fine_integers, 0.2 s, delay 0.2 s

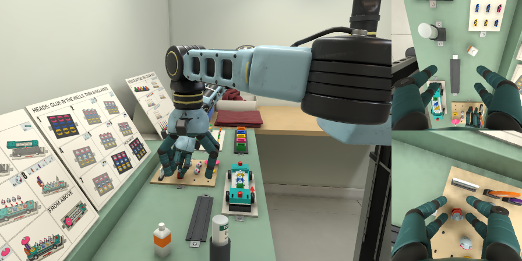R 567 -80 41, 32 11 -94, 33 -94 0, 34, tips 18 -25 131, 19 25 131, -19 25 131, -19 -25 131. L 453 259 202, 0 0 -100, 100 2 0, 69, tips 19 43 131, 19 -43 131, -19 -43 131, -19 43 131. Base. Camera 345 814 450, 16 -95 -28, -99 -16 -1
56730,-7988,4061,-29963,-5123,-5186,3364,1835,-2499,13072,1857,2485,13119,-1857,2484,13099,-1857,-2500,13107,45286,25851,20162,21995,22408,-39,6936,1859,4296,13079,1857,-4261,13088,-1857,-4279,13079,-1857,4293,13102,0,0,0

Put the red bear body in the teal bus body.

56732,-7991,4041,-29962,-5128,-5193,1998,1834,-1993,13071,1857,1685,13016,-1857,1766,12998,-1857,-1653,13001,45299,25863,20153,22003,22417,-24,6951,1859,4294,13083,1857,-4241,13090,-1857,-4298,13074,-1857,4323,13102,-1,9,2
